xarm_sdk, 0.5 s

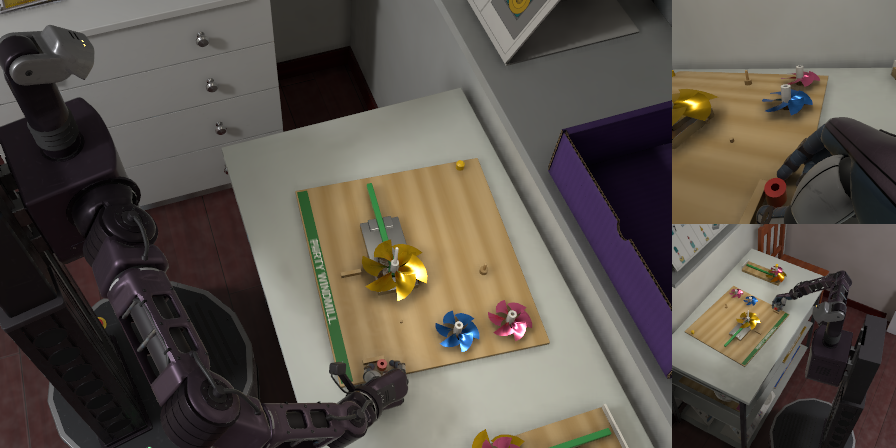R 395 -442 21, 22 66 -72, 95 -32 0, 15, tips 13 20 104, 12 59 105, 6 37 62, -8 34 55, -18 33 50. Base. Camera 75 -879 1358, 25 47 -85, 88 -47 -1
arm.set_servo_cartesian([394.9, -442.0, 20.7, 179.8, -44.0, 71.7])
arm.set_gripper_position(163)
arm.move_thumb(12.7, 19.8, 104.4)
arm.move_index(12.4, 58.8, 105.3)
arm.move_middle(5.6, 36.9, 61.9)
arm.move_ring(-8.2, 34.3, 55.3)
arm.move_little(-18.3, 33.1, 49.9)
base.move(0.0, 0.0, 0.0)

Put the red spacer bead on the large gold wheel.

arm.set_servo_cartesian([394.9, -442.0, 20.6, 179.8, -44.0, 71.7])
arm.set_gripper_position(36)
arm.move_thumb(12.9, 27.3, 104.4)
arm.move_index(13.7, 49.0, 105.4)
arm.move_middle(5.5, 36.5, 61.8)
arm.move_ring(-8.2, 34.3, 55.4)
arm.move_little(-18.1, 33.2, 49.8)
base.move(-0.1, 0.1, 0.0)
